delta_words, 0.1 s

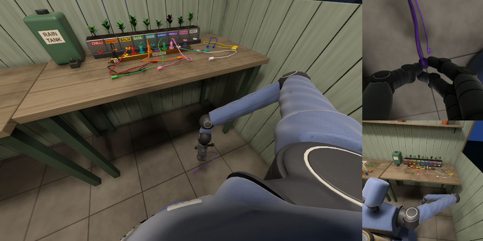R 141 874 410, 0 100 1, 10 1 -99, 0, tips 0 -11 175, 15 17 178, -15 -1 173. Base. Camera 1158, 0 75 66, 100 0 0

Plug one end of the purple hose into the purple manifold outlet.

R left 10 up 56 away 3 tipnear 1 cw 14t500522487i500470486m500492496 B500500500
